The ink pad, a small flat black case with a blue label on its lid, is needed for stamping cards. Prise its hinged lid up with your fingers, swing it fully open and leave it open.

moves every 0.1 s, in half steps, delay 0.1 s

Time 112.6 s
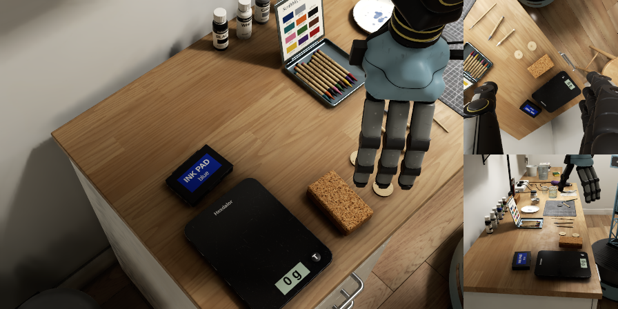C557 R555655365500600500494500400152t500408676i530590678m500590678r470590678e643517393

hold
R487502501497510503500t500503500i500497500m500497500r500497500
R467504504494526506500t500507500i500493500m500493500r500493500
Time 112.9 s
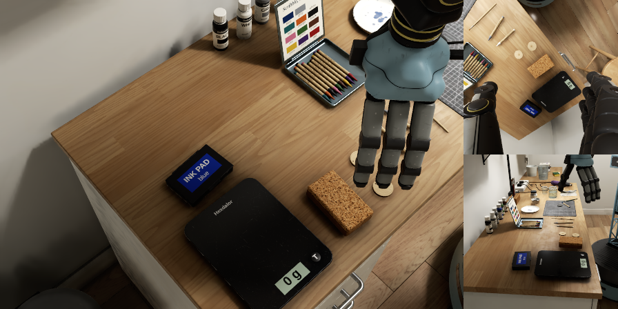C557 R555655365499600500493500400152t500408676i530590678m500590678r470590678e643517393

R445510506490546510500t500510500i500490500m500490500r500490500
R426514510484564512500t500511500i500489500m500489500r500489500
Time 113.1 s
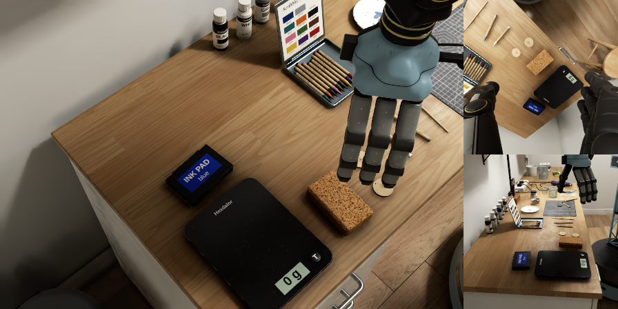C557 R550656366497600498480497402149t500412677i530585679m500585679r470585679e642518393

R416518511480574514500t500509499i500490499m500490499r500490499
R415524512476578512500t500508499i500490499m500489499r500489499
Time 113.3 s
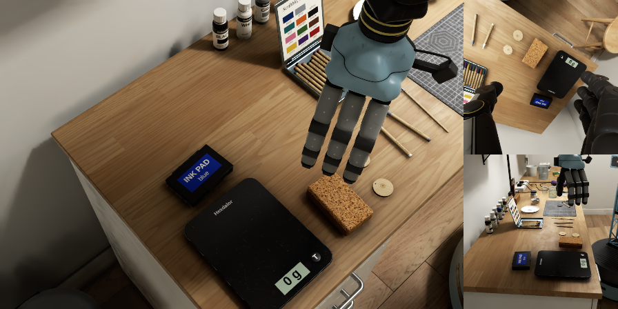C557 R541658367491599493456489411135t500419677i530578679m500578679r470578679e639520393

R415528512474578511500t500506500i500489500m500489500r500489500
R416532514473576509500t500506500i500489500m500489500r500489500
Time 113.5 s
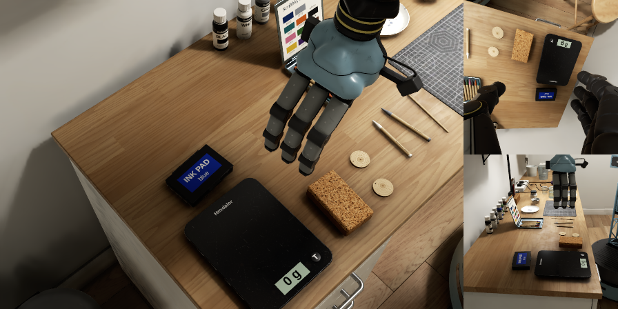C557 R532660368484598487432480429124t500423676i530572678m500571678r470571678e636524393

R420536515469574508500t500507500i500489500m500489500r500489500
R423542515465574506500t500508500i500495500m500495500r500495500
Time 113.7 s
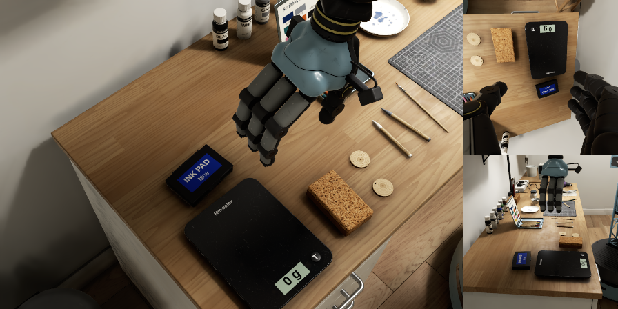C557 R523664369477596483416472453115t500426676i530565678m500565678r470565678e631528394

R426548518462572503500t500509499i500495500m500495500r500495500
R429554518460570502500t500509499
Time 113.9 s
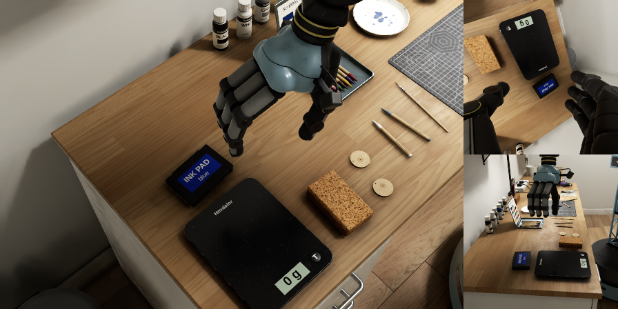C557 R514669371471593477408466482107t500431676i530561678m500561678r470561678e627534396

R435560518462564501500t500501500
R442564520466556499500t500511501i500491500m500491500r500491500
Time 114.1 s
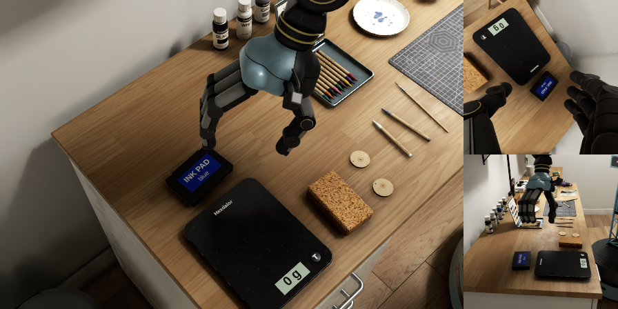C557 R506675373464589472407466511100t500436676i530559678m500559678r470559678e623541400

R449572522472544499500t500501500i500499500m500499500r500499500
R456576520475534499500t500504500
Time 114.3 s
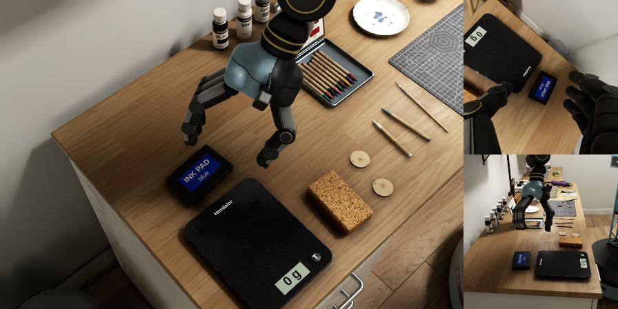C557 R500682375460586469411470533094t500438676i530556678m500555678r470555678e619548404

R464574520482524501500
R473566518489516500500
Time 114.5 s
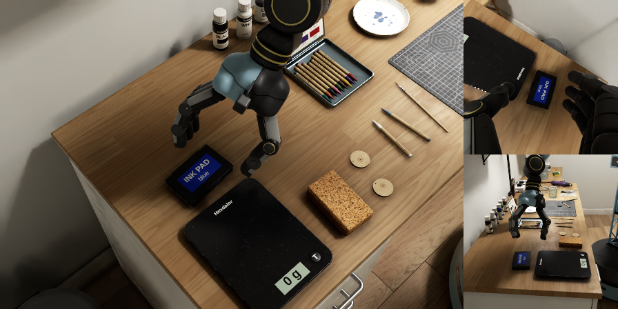C557 R495690377457584467415474546094t500439676i530557678m500557678r470557678e615557408

R483552511493508501500
R490538510
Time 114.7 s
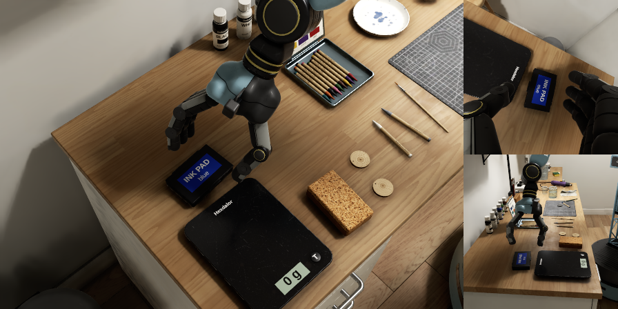C557 R493697378456583466417476550094t500439676i530558678m500557678r470557678e613565410

R496522507
R499510501
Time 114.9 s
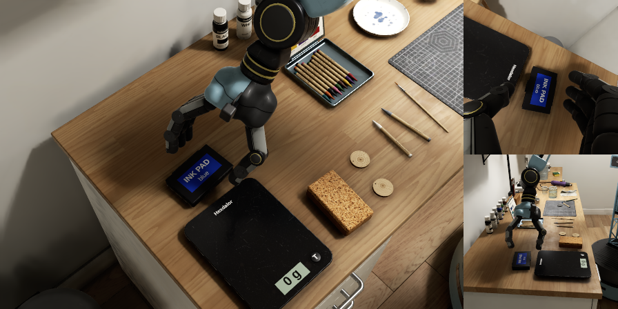C557 R492701380455582465417476551094t500440676i530558678m500557678r470557678e612569412

hold
hold
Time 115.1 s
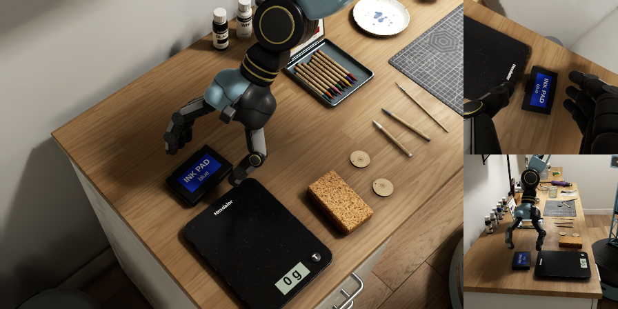C557 R492701380455582465417476551094t500440676i530558678m500557678r470557678e611571412

Ri500499500m500499500r500499500
R496506498500502500500t500503500i500496500m500496500r500496500
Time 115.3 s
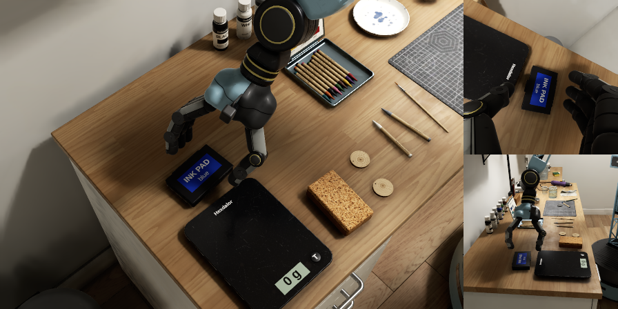C557 R492701380455582465417476551094t500440676i530558678m500557678r470557678e611571413

R490514498t500504500i500495500m500495500r500495500
R484522498t500504500i500495500m500495500r500495500
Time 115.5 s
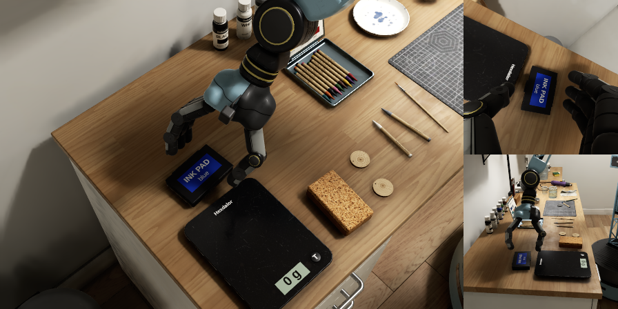C557 R491702380454582466418476551092t500440676i530556678m500556678r470556678e611571412

R483526500t500504500i500496500m500496500r500496500
R482522498
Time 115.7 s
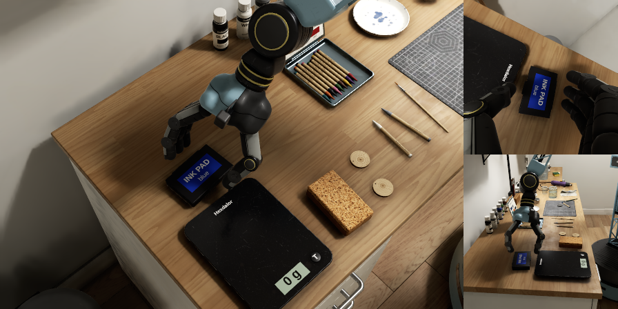C557 R489705379455582466418476551087t500443676i530553678m500553678r470553678e610574411

R483520494t500503500
R487518495t500501500i500499500m500499500r500499500
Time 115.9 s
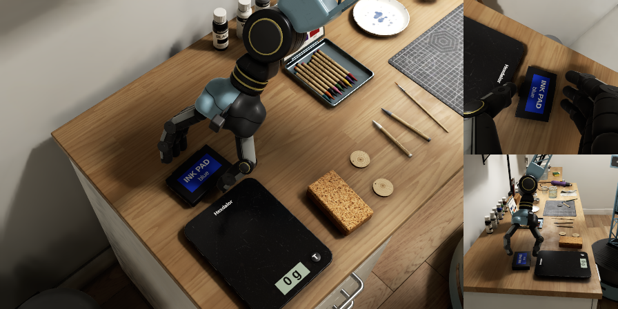C557 R487707379455582466418476551084t500444676i530552678m500551678r470551678e609577410

R492514500t500507500i500496500m500496500r500496500
R494510506t500502500i500499500m500499500r500499500
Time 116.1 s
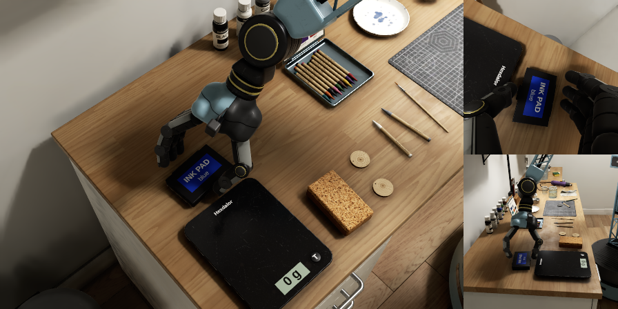C557 R486709379455582466418476551082t500445676i530551678m500551678r470551678e608580409

R493504507t500505500i500497500m500498500r500498500
R490500510t500499500i500501500m500502500r500502500
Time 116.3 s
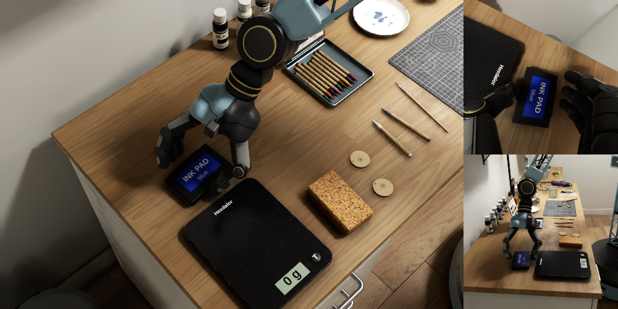C557 R485710379455582466418476551078t500448676i530549678m500549678r470549678e607582409

R488500511
R488502511
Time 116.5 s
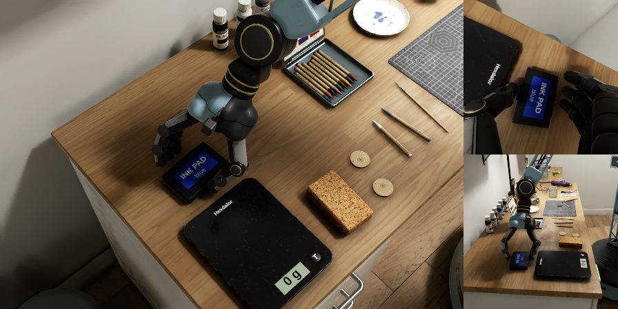C557 R484710380455582466418476552078t500448676i530549678m500550678r470550678e607582409

R490500510
Ri500501500
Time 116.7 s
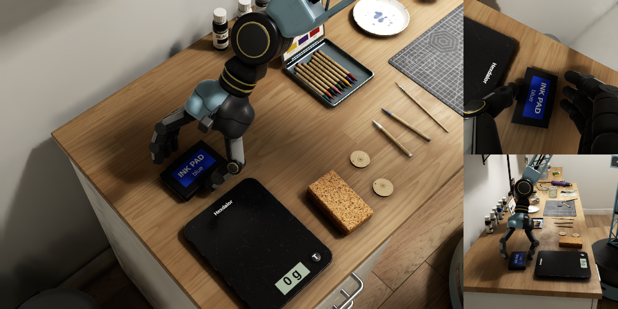C557 R483710382455582466418476551080t500447676i530550678m500551678r470551678e607584409

hold
R504498496
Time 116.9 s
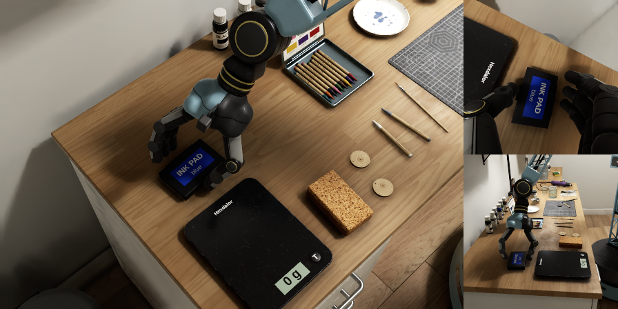C557 R482710382455582466418476551080t500447676i530550678m500551678r470551678e606584409

R509498492
hold
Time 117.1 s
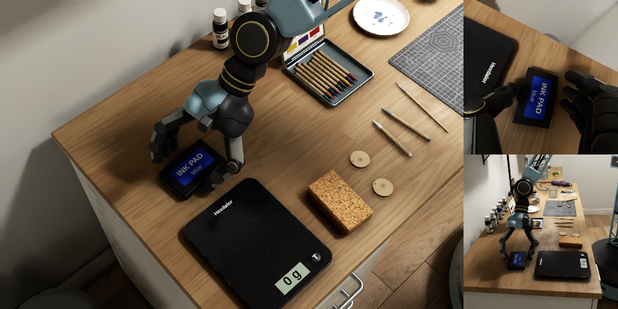C557 R483710381455582466418476552080t500447676i530550678m500551678r470551678e607584409

hold
hold
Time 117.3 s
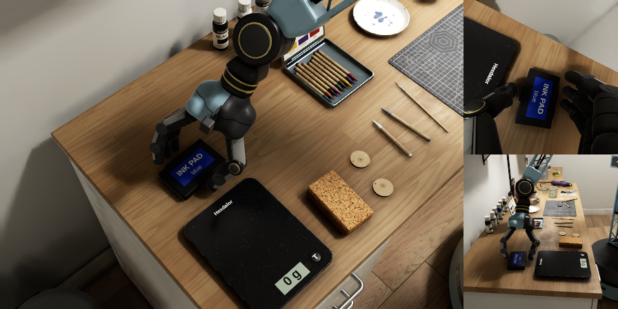C557 R483710381454582466418476552080t500447676i530550678m500551678r470551678e607583409

R501502501501500499500
R501506501503502500500
R499510501
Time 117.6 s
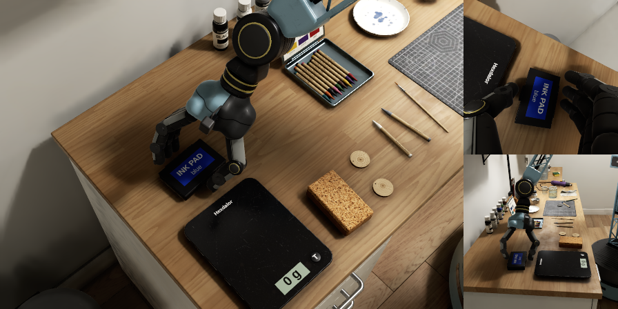C557 R483710381455583466418476551080t500447676i530550678m500551678r470551678e607583409

R499510501500502500500
R500510500
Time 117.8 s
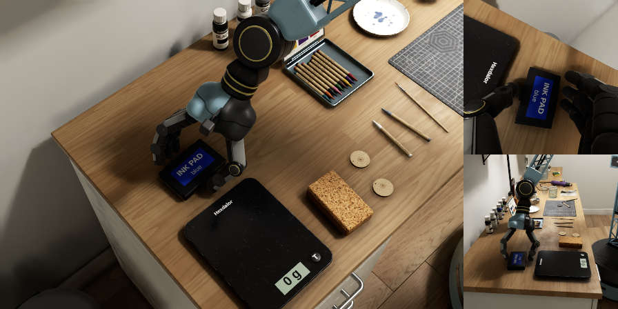C557 R483711381454583467418475552080t500447676i530550678m500551678r470551678e606584409

R501510499
R500500500
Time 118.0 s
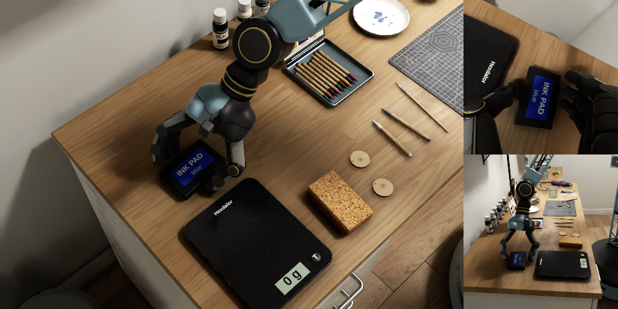C557 R483712381454583467418475552080t500447676i530550678m500551678r470551678e606584408

hold
hold
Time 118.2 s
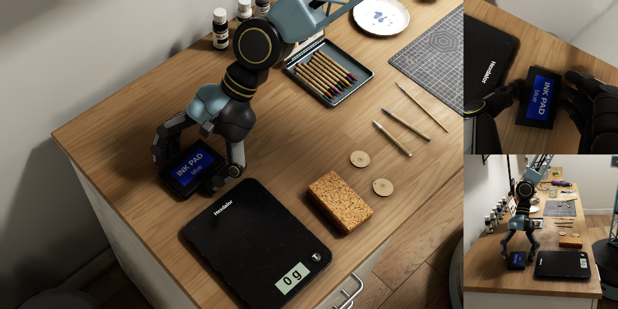C557 R483712381454583467418476552080t500447676i530550678m500551678r470551678e606585408

hold
hold
hold
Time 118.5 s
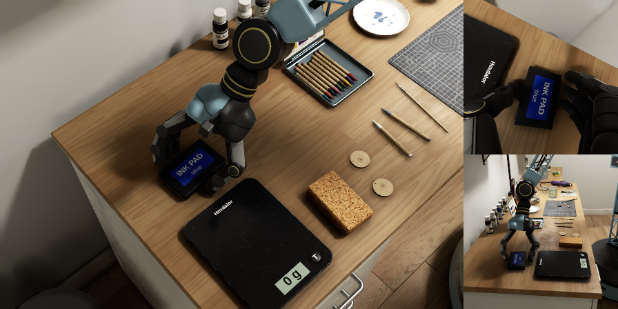C557 R483712381454583467418476552080t500447676i530550678m500551678r470551678e606584408

R503500497t500500499i500499500m500499500r500499500
R503502497t500504500i500496500m500496500r500496500
Rt500505500i500495500m500495500r500495500
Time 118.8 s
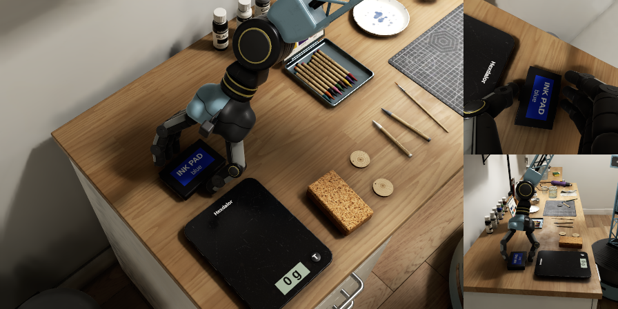C557 R483712381454583467418476552080t500447676i530550678m500551678r470551678e606584408

Rt500505500i500495500m500495500r500495500
R500500500t500505500i500495500m500495500r500495500
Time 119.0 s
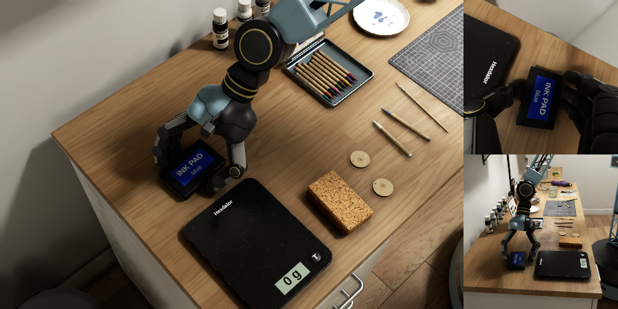C557 R484712381454583467418476552075t500449676i530548678m500548678r470548678e606584408

Rt500505500i500495500m500495500r500495500
Rt500501500i500499500m500499500r500499500
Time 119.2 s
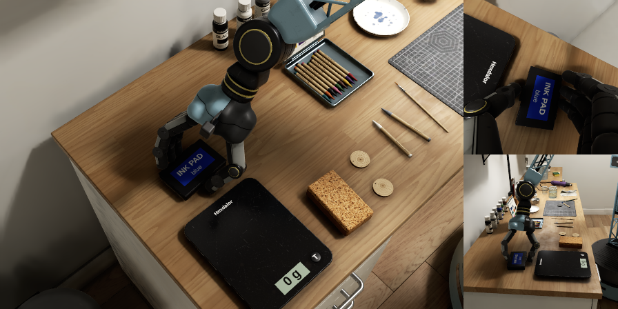C557 R484712381454583467418476552070t500452676i530545678m500546678r470546678e606584408

Rt500503500r500499500
Rt500505500i500499500m500499500r500497500
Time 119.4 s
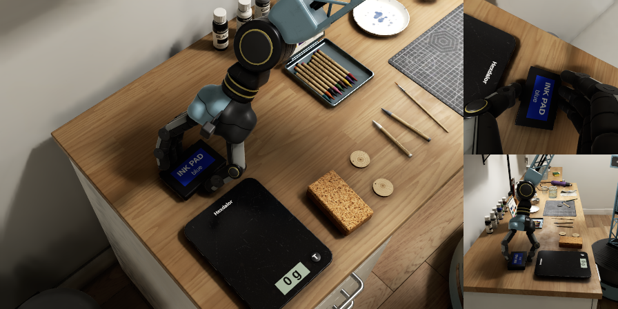C557 R484712381454583467418475552067t500453676i530543678m500543678r470546678e606584408

R500500500499500499500
R499498501490500490500t500506500i500497500m500497500r500495500
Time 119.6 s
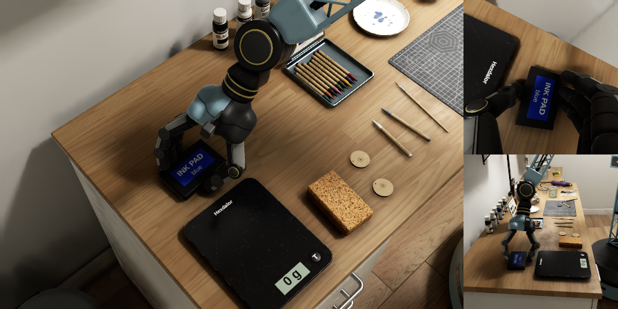C557 R484712381454583467418476552066t500454676i530543678m500544678r470546678e606584408

R497496503482500481500t500504500r500496500
R496494504483500483500t500501500i500501500m500500499r500498500
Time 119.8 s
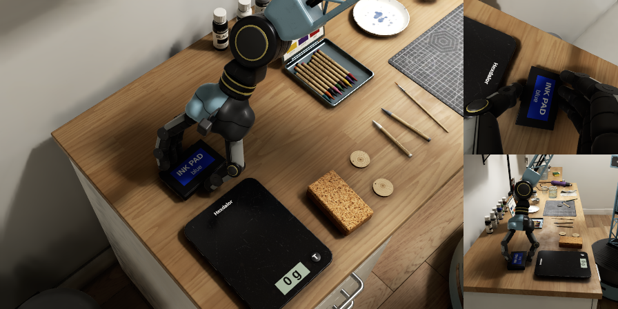C557 R484712381458583463417482553064t500455676i530542678m500542678r470546678e606585409

R497496503489500488500t500499500m500502500r500499500
R499498501496500496500t500498500i500503500m500503500r500501500
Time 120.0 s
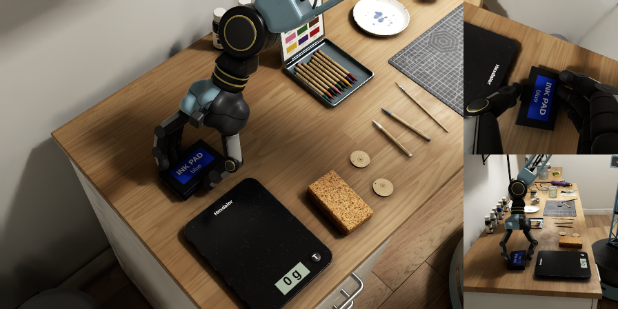C557 R483711381463583459417490554064t500454676i530542678m500542678r470547678e605589409

R501500501504500504500t500498500i500503500m500503501
R503506497515500516500t500498500i500503500m500503500r500501500
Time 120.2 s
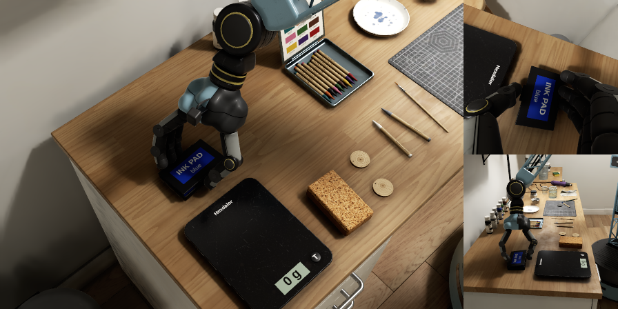C557 R483711381464583459417491554067t500453676i530543678m500543678r470547678e605591409

R506508494521500522500t500501500i500499500m500499500r500498500
R504506496515500516500t500501500i500499500m500499500r500500499
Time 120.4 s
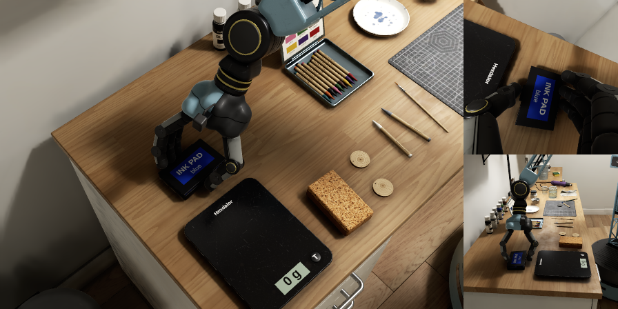C557 R483712381458583464417481553069t500452676i530545678m500545678r470548678e606588408

Rt500504499i500498500m500498500r500498500
Rt500507499i500497500m500497500r500497500
